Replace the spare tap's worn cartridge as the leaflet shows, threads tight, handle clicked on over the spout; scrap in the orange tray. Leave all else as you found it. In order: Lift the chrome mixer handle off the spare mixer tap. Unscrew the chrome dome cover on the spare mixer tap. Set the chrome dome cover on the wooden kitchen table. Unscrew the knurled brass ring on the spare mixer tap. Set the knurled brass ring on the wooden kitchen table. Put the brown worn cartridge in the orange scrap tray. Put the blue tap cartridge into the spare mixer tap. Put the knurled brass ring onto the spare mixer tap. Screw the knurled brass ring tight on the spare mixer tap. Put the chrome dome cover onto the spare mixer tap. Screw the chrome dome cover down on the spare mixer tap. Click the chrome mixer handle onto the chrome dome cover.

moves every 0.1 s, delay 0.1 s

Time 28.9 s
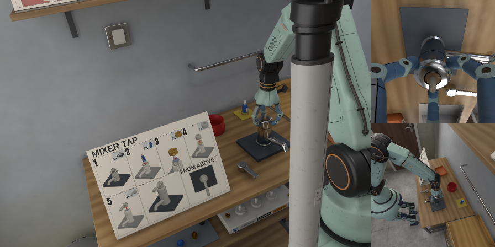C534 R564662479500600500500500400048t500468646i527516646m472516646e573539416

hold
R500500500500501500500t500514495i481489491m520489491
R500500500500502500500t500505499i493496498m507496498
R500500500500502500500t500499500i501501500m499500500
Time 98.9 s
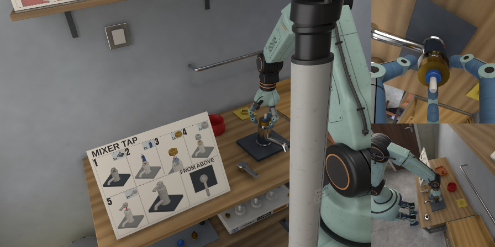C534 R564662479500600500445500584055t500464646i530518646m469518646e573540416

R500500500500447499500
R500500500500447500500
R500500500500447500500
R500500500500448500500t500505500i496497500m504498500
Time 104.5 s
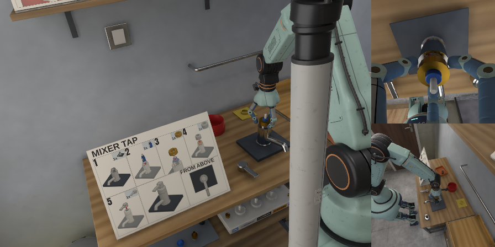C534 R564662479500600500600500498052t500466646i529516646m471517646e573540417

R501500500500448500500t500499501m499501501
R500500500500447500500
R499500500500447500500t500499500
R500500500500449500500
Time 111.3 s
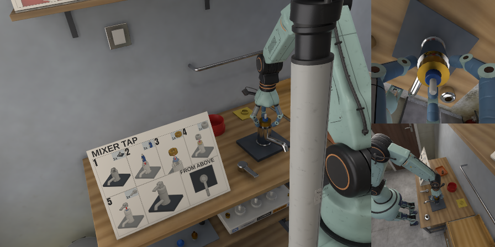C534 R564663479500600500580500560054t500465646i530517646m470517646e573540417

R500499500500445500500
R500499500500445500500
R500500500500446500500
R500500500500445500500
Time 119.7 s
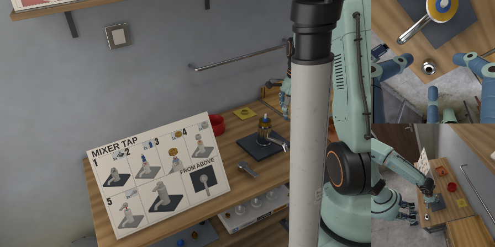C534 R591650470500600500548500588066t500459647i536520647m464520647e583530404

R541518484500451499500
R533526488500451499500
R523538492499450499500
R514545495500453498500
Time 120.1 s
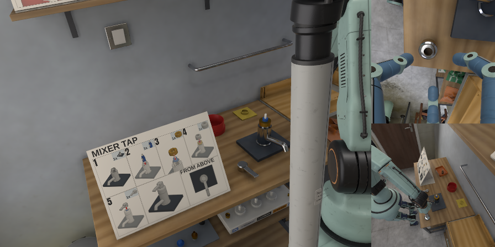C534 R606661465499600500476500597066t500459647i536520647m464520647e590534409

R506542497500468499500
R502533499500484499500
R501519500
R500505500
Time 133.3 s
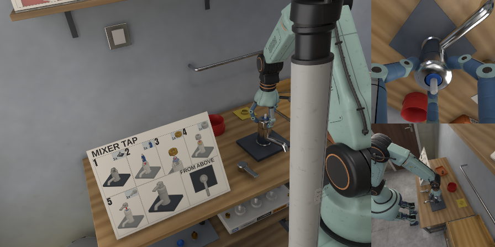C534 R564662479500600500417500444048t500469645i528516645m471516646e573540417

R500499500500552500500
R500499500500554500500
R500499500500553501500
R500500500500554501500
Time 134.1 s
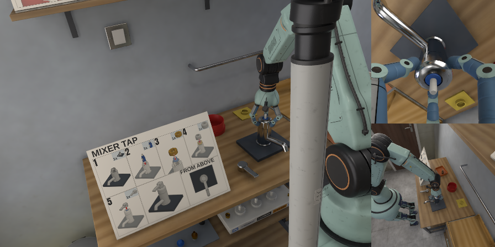C534 R564662479500600500447500585048t500469645i528516645m472516646e573540417

R501500501500554500500
R501499501500554500500
R501499501500554501500
R501500500500554501500i467485483
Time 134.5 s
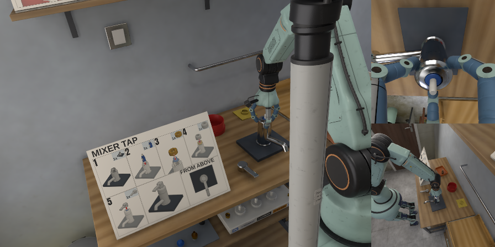C534 R564663479500600500526500597048t500469645i528516645m472516645e573540417

R501500500500553500500
R501499500500555500500
R501499500501554500500
R502500500501551500500
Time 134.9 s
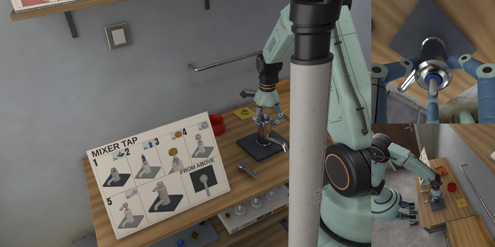C534 R564663479500600500588500547048t500469645i528515646m472516645e573540417

R502500500500541501500
R501499500500529501500i465487482
R501499500500524500500
R501500501500522500500i462492482m527479484
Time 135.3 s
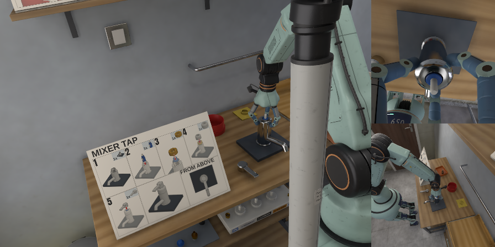C534 R564663479500600500600500500048t500469645i532511646m477521645e573540417

R502500501500515500500i460494481m525475484
Ri461495482m523472484
Ri461497482m523471483
Rm522470483
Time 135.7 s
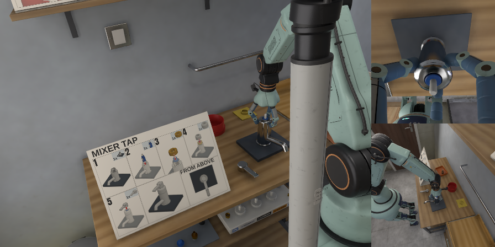C534 R564663479500600500599500488047t500469645i530510645m477522645e573540417

Rt500518493i469495487m521477487
Rt500506498i490498497m507492497
Rt500499500i502499500m499501500
Rt500498500i503501500m497502500
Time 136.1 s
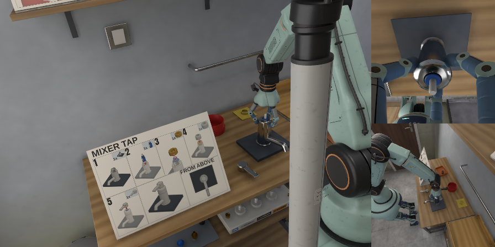C534 R564663479500600500599500488050t500467646i531511646m477522645e573540417

Rt500496500i504502500m496503500
Rt500493501i506508501m490501501
Rt500492501i504508501m490499501
Rt500495501i502507501m492497501
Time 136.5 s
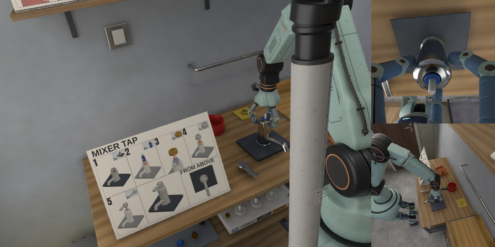C534 R564663479500600500599500487064t500460646i536517646m468524646e573540417

Rt500499500
Ri500502500
R500497500500497500500m499499500
R500485500500483500500
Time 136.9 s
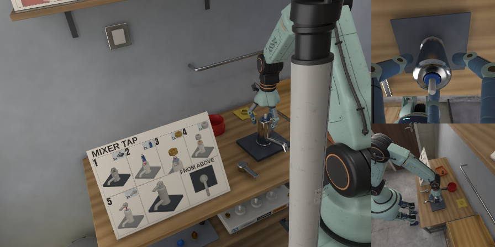C534 R564662479500600500599500489067t500458646i536520647m465521646e573540416

R499471500500467500500
R499462498500456499500
R497463495500451499500t500505500i496498500m504497500
R487476486500448500500
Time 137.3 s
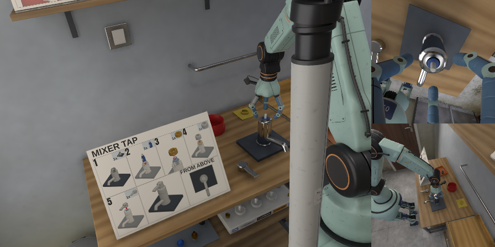C534 R564647478500600501587499549066t500459646i536520647m465520646e575534408

R478495476499448500500t500505500i496498500
R472505470499448499500i497498500m503498500
R470508468500448499500t500510498i488493497m512493497
R469509467500447500500t500503499i495498499m504498499
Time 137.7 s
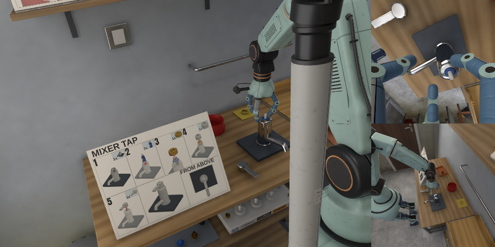C534 R553648466501600501526499597053t500465646i530517646m470517646e572530400

R470509468499448500500t500509498i489494497m511494497
R471511468499448500500t500496501i505503501m495503501
R474514471499449500500m495503502
R479522477499447500500i507504502
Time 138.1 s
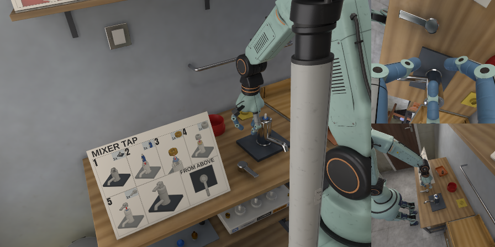C534 R541653452501600501450500586047t500468646i527516646m473515646e569529396

R485529483499447500500
R491537490500448500500
R495542495500451500500
R497541498500463500500
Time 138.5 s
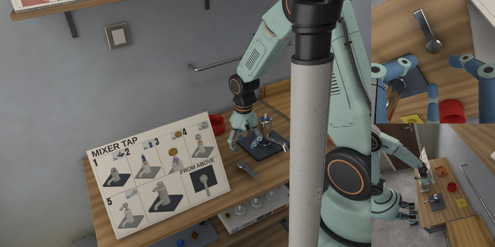C534 R536668446501600500403501526053t500465646i530518647m470517647e562534403

R499534499500478501500
R500520499500491501500
hold
R500500500
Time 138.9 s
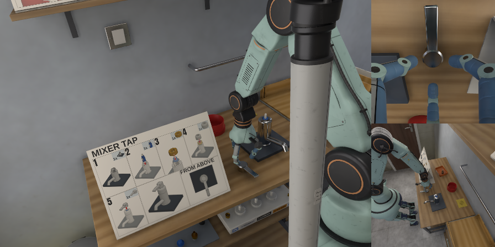C534 R536678446500600500400500506053t500465646i530518647m470517647e558539410

hold
R500502500500500500500
R500512500
R501523500500499500500
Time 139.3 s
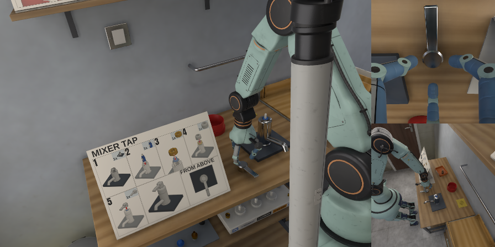C534 R536680446500600500400500506053t500465646i530518647m470517647e557540411

R501528500
R501525500500499500500
R501515499
R500505499
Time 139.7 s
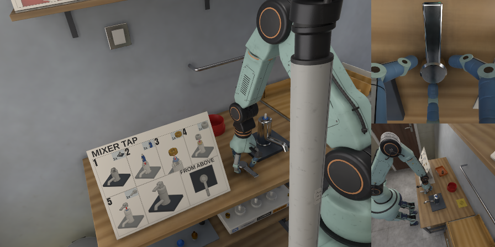C534 R536690446500600500400500505053t500465646i530518647m470517647e554547417

hold
R500500500t500505500i495497500m506497500
Rt500511500i490494500m510494500
Rt500511500i490494500
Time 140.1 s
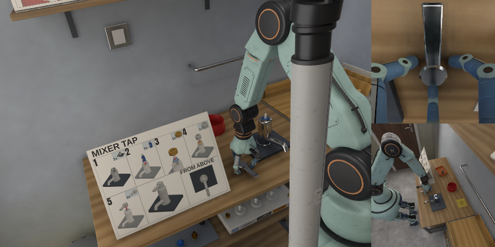C534 R536690446500600500400500505045t500470646i527516647m474515647e554547417

Rt500505498i493496497m508496497
Rt500512495i483490492m517490491
Rt500520490i474485484m527485484
Rt500522490i472485484m527485484
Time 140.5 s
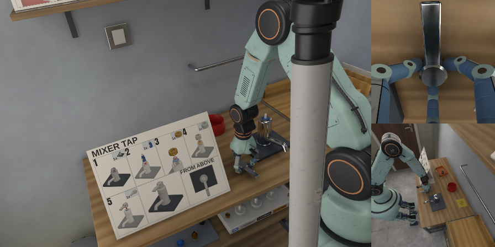C534 R536690446500600500400500505034t500474646i523512646m479512645e554547417

Rt500522490i472485484
hold
Rm525485485
hold
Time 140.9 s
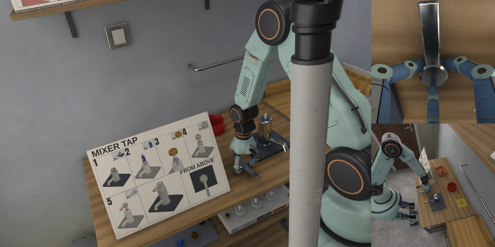C534 R536690446500600500400500505033t500475645i522513646m480512645e554547417

R500497500
R500483500
R500467500
R501453501
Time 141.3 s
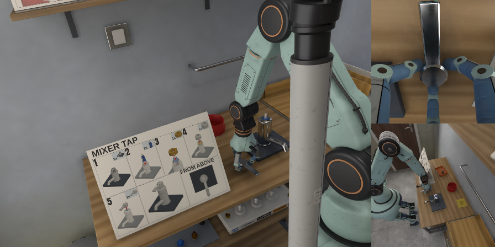C534 R536682446500600500400500505033t500475645i522513646m480512645e557542413

R503445502
R505441506
R509443511500500499500
R519452521
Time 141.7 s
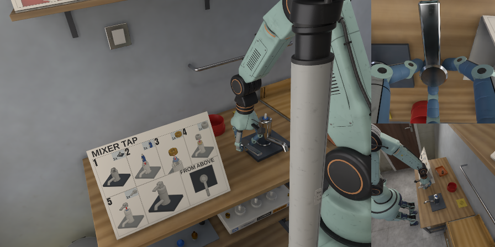C534 R539658448500600501400500505033t500475645i522513646m480512645e567530398

R528462531
R535475539499501500500
R538485543i473483484
R539490545
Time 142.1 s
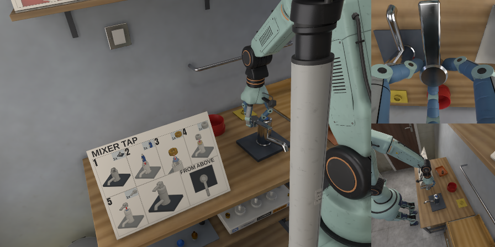C534 R552645465499600500400499506033t500475645i522513646m480512645e572529399

R537493542
R527502529501500499500
R516511517
R506510508
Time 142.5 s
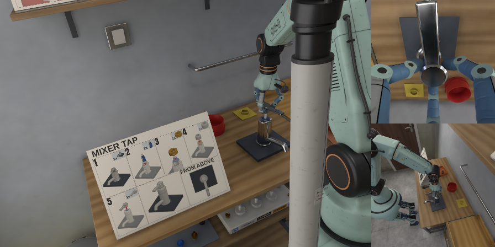C534 R564646479500600500400500506033t500475646i523512646m480512645e575534408

hold
hold
R500500499
R500501500500501500500
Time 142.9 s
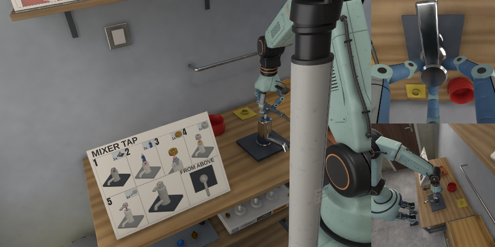C534 R564647479500600500400500506033t500475646i523512646m480512645e575534409

R500505500499504499500i472485484m524484486
R500509501497507498500
R500512501497506499500
R500513501
